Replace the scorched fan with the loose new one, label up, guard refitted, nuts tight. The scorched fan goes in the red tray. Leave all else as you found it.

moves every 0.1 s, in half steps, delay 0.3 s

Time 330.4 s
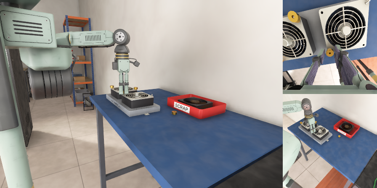C514 R478539439500600500540500409029e388485443

R500500500500378500500e500502500
R498500500502376500500e500510504
R500500500500376500500e500500500
R500500498500376500500e500496498
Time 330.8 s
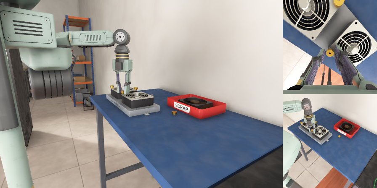C514 R478539439500600499596500474029e388484443

R500500498500384502484e501486494
R500500500500430502500
R500500500500484500500
R500500500500546498500
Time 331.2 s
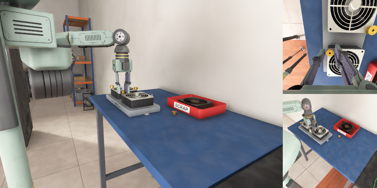C514 R478539439500600500580500559029e388485443

R500500500498594500500e505554527
R500500500500618500500
R500500500500622500500e508552525
R500502500500624500490e505526513
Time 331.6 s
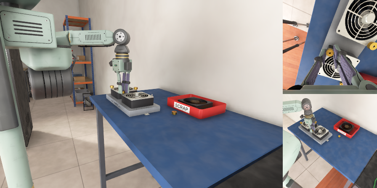C514 R478539439500600500569500572021e388485443

R500502500500624498500e500508502
R500502500500620498500e498500498
R500502500500622500500e498496498
R500502500498622500500e498500500
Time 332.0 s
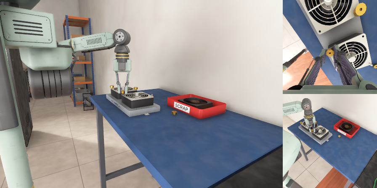C514 R478539439500600500600500493020e390494448

R500502500498620500500e500506502
R500502500500624500500e498500500
R500502500500622498500e498500498
R500502500498620500500e498500500
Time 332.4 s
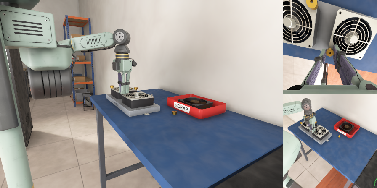C514 R478539439500600500559500419020e390494448

R500502500500620500500e500500500
R500502500500622500500e502506502
R500502500500624500500e500500500
R500502500500622500500e502506502
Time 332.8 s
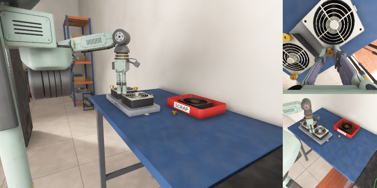C514 R478539439500600500473500404020e390494448

R500502498500622500500e500504502
R500502498500622500500e496494498
R500502498498622500500e498498500
R500502500498622500500e498500500
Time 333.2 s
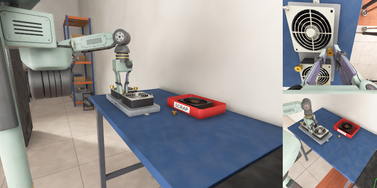C514 R478539439500600500409500459020e390495448

R500502500500622498500e498506500
R498502500500622498500e498506500
R500502500500614500500
R500502500500576500500e505520509
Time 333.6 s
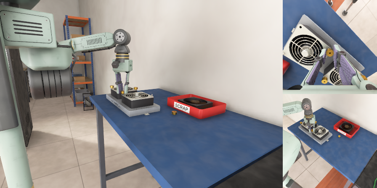C514 R479539439500600500411500545020e390494448

hold
hold
hold
R500502500500498500510
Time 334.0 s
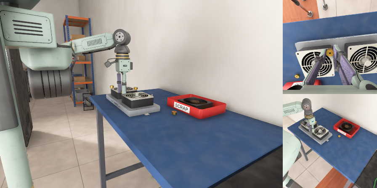C514 R479539439500600500466500594020e391497449

R500502500500488500509
R500502500500448500500
R500500500500404500500
R498498500500382500500e487442473
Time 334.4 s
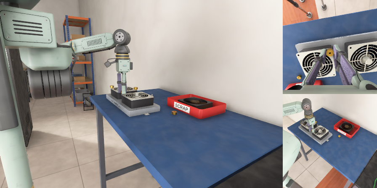C514 R479540439500600500466500594023e391497449

R500498500500378500500
R500500500500380500500e495470485
R500500500500376500500e498496498
R500500500500378500500e498498498
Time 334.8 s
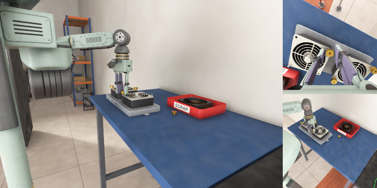C514 R478540439500600500415500553029e389489445

R500500500500378500500e498498498
R500500500500380500500e498500500
R500500500500378500500e498500500
R500500500500378500500e500506502
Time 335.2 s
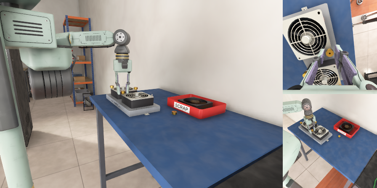C514 R478540439500600500406500466029e388485443

R500500500500380500500e500500500
R500500502500378500500e500496498
R500500500500378500500e500502502
R500500500500376500500e500508504
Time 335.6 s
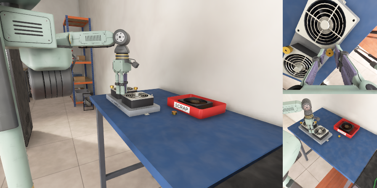C514 R478540439500600500466500406029e388485443

R500500500500378500500e500498498
R500500500500378500500e500498498
R500500500500380500500e500498498
R500500500498378500500e500500500
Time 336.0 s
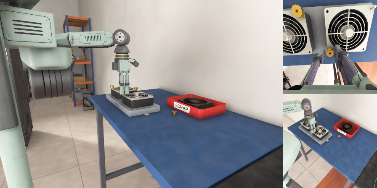C514 R478540439500600500552500415029e388486444

R498500500498378502500e502506504
R498500500500378502500e500494498
R500502500500380500500e500494496
R500500498500378500500e500494496
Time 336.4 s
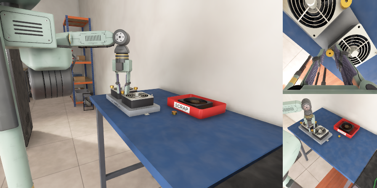C514 R478539439501600500599499487029e388485443

R500500500500388500484e500496498
R500500500500428502500
R500500500500482500500
R500500500500546500500
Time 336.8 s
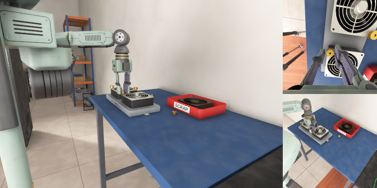C514 R478540439500600500574500567029e388484443

R500500500500594500500e507554527
R500500500500620500500
R500500500500624498500e506542517
R500500500500622498500e503524508
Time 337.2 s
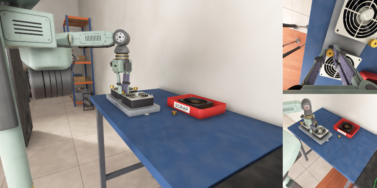C514 R478540439500600500575500566021e388485443

R500500500500620500500e500504502
R500500500500622500500e502504502
R500500500500620500500e500500500
R500500500498622500500e500500500
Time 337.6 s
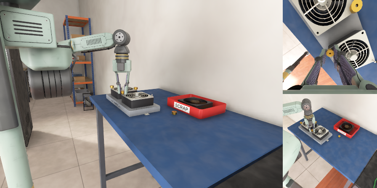C514 R478540439500600500598500482020e390495448

R500500500498622500500e500504502
R500500498500624500500e498494498
R500500498500622498500e498498498
R500500498500622498500e498502500
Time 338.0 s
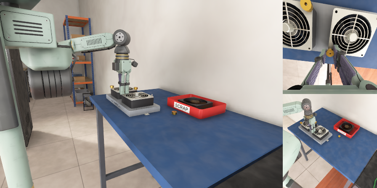C514 R478540439500600500549500413020e390495448

R500500498500624500500e500498500
R500500498500620500500e502504502
R500500498500622500500e500500500
R498500500500624500500e502506502
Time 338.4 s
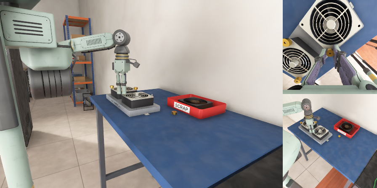C514 R479540439500600500463500407020e390495448

R498500500500622500500e500502500
R498500500500620500500e496492496
R498500500500624500500e498500500
R498500500500624500500e498500500
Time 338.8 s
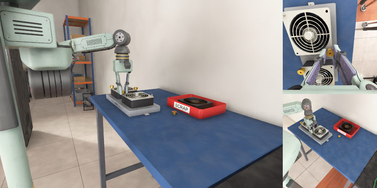C514 R479540439500600500405500469020e390495448

R498500500500622500500e500506502
R498500500500622500500e498502500
R498500500500616500500e501516506
R500500500500576500500
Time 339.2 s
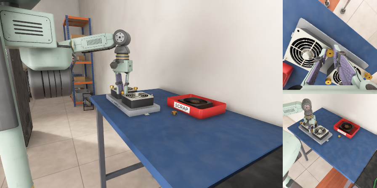C514 R479540439500600500416500555020e390495448

hold
hold
hold
R500498502498498500510
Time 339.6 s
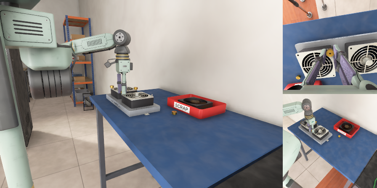C514 R479540439500600500467500594020e391497449

R500498500498488500509
R500498500500448500500
R500498500502406500500
R500498500500382500500e487436471
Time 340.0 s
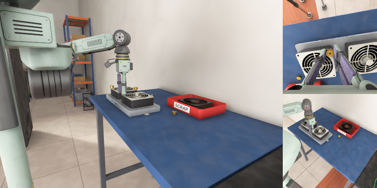C514 R478540439500600499466500594023e391498449

R500500500500378500500
R500500500500376500500e494468483
R500500500500376500500e498500500
R500500502500376500500e498500500
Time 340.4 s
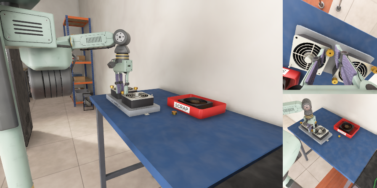C514 R479540439500600500415500553029e389490446

R500500502500376500500e498498498
R500500500500378500500e498502500
R500500500500378500500e498502500
R500500500500380500500e500504502
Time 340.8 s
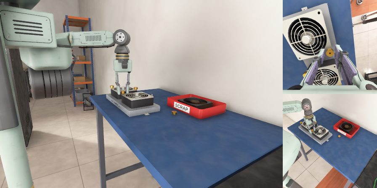C514 R479540439500600500406500467029e388485443

R500500500500378500500e500498498
R500500500500378500500e500494498
R498500500500380502500e500504502
R498500500498376500500e500508502
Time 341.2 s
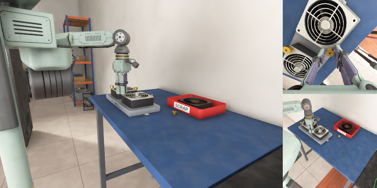C514 R479540439500600500467500406029e388485443

R500500500500376500500e498500500
R500498500500378500500e500496498
R500500500500380502500e500494498
R500500500500376500500e500500500
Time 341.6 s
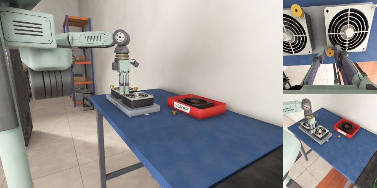C514 R478540439500600500552499415029e388486443

R500500500500376500500e502508504
R500500498500376500500e500498498
R500500500500376502500e500496498
R500500500500378502500e502502502
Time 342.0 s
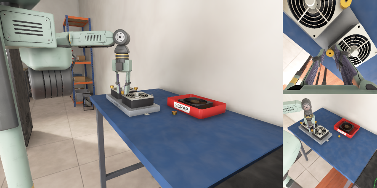C514 R478539439500600500599500485029e388485443

R500500500500386500484e500498500
R500500500500432500500
R500500500500484500500
R500500500500546500500
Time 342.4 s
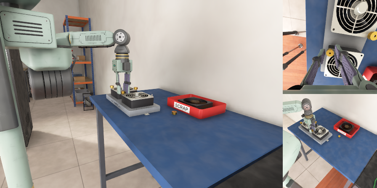C514 R478540439500600500574500568029e388485443

R500500500500594500500
R500500500500618500500
R500500500500622498500e506546519
R500502500498622498490e505530511
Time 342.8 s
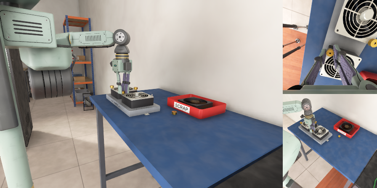C514 R478540439500600500576500565021e388486444

R500502500498622500500e500506502
R500502500500622500500e502504502
R500502500500622498500e498502500
R500502500500622498500e498504500
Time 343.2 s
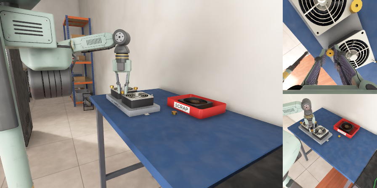C514 R478540439500600500599500483020e390495448

R500502498500622500500e500500500
R500502498500620500500e498494498
R500502498498620500500e500500500
R500502498498622500500e500506502
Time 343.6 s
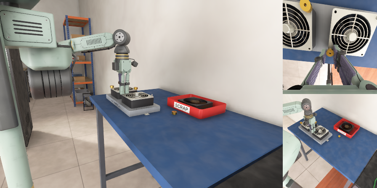C514 R478540439500600500548500412020e390495448

R500502498500624500500e500500500
R498502498500620500500e500506502
R498502500500622500500e498502500
R498502500500622500500e500508502
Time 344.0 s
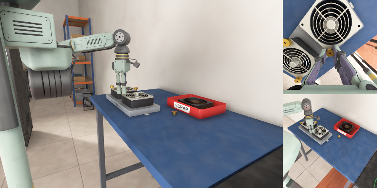C514 R479540439500600500463500407020e390495448

R498502500500620500500e498502500
R498502500500622500500e496492496
R498502500500622500500e498502500
R498502500500622500500e498498498
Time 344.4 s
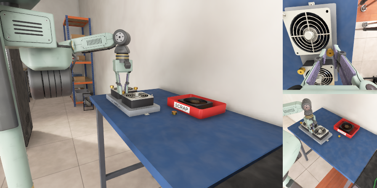C514 R479540439500600500405500470020e390495448

R498502500500622500500e498502500
R498502500500622500500e498502500
R500502500500614500500
R500502502500574500500e503520508
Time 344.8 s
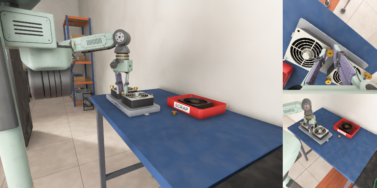C514 R479540439500600500416500555020e390495448

hold
hold
R500502502498500500500
hold
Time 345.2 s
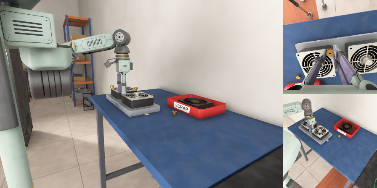C514 R478540439500600500467500594020e391497449

hold
R500502500500496500510
R500502500500488500509
R500502502500448500500
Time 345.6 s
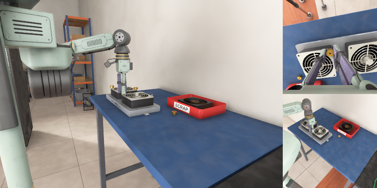C514 R478540439500600500468500595020e391498449

R500500500500404500500
R500498500500382500500e489440473
R500498500500380500500
R500500502500378500500e496468483
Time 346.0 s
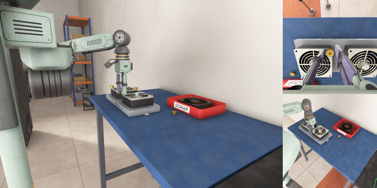C514 R478540439500600500444500583029e390496448

R500500500500378500500e499488494
R500500500500376500500e500496498
R500500500500376500500e500504502
R500500500500378500500e500508504
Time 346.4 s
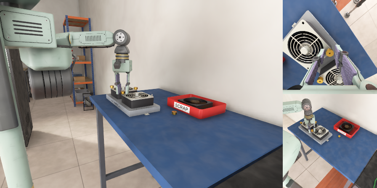C514 R478540439500600500401500511029e388485443

R500500500500378500500e500500500
R500500500500378500500e500498498
R500500500500378500500e500498498
R500500500498376500500e500500500
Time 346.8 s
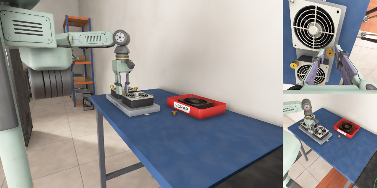C514 R478540439500600500429500429029e388486443

R500500500500376500500e500506504
R500500500500376500500e500498498
R500500500500378502500e500496498
R498500500500378502500e500504502
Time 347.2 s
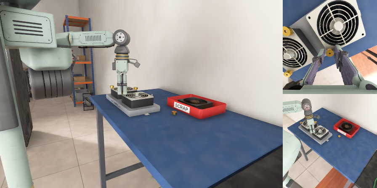C514 R479540439500600500509500400029e388485443

R500500500500378500500e500504502
R500500500500378500500e498500500
R500500500500378500500e500500500
R500500500500376500500e500496498
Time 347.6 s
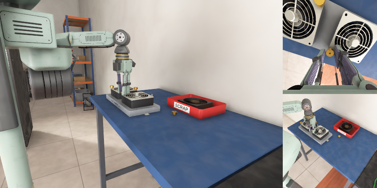C514 R478540439500600500583500445029e388485443

R500500500500378500500e500500500
R500500500500380502500e499486494
R500500500500386500484e500494496
R500500500500428500500
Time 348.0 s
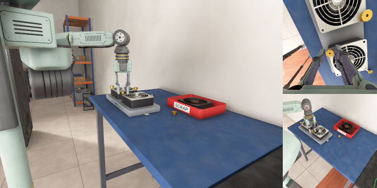C514 R478540439500600500595500530029e388485443

R500500500498482500500
R500500500500544500500
R500500500500588500500e506550525
R500500500500610500500
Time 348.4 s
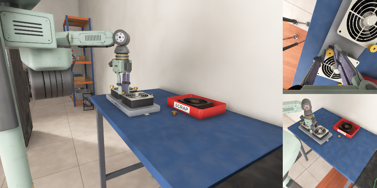C514 R478540439500600500559500581022e388484443

R500500500500614500500
R500500500500616498490e503522508
R500500500500616498500e498498498
R500500500500614498500e498498498
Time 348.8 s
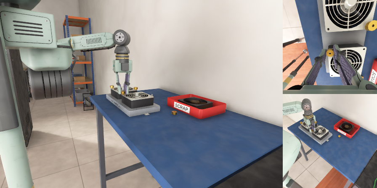C514 R478540439500600500595500532020e389492446

R500500500500616500500e498494498
R500500500500614500500e502508504
R500500500498614500500e500504502
R500500500498614500500e500506502
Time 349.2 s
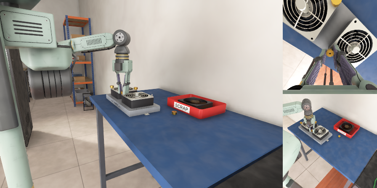C514 R478540439500600500587500450020e390495448

R500500500500614498500e496500498
R500500500500614498500e496494496
R500500500500614500500e498500500
R500500500500614500500e500504502
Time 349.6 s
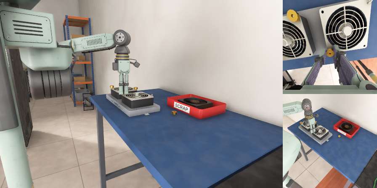C514 R479540439500600500521500402020e390495448

R500500500500614500500e502508504
R500500500500614500500e498498500
R500500500500614500500e498500500
R500500500500616500500e498494498
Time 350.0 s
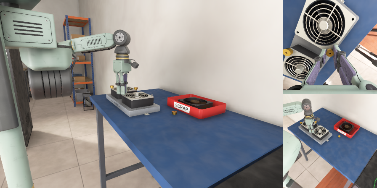C514 R479540439500600500443500418020e390495448

R500500500500614500500e500504502
R500500500500614498500e498504500
R500498502500616498500e498498498
R500498502500616500500e500498500
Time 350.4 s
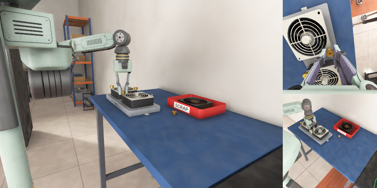C514 R479540439500600500401500487020e390495448

R500498502500610500500e498492498
R500498500500574500500e499484494
hold
hold
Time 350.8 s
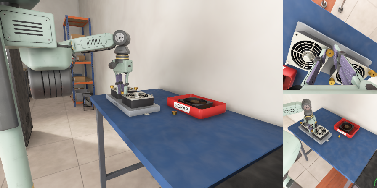C514 R479540439500600500423500563021e390495448

R498496500500502500500
hold
hold
R500496500500536500500
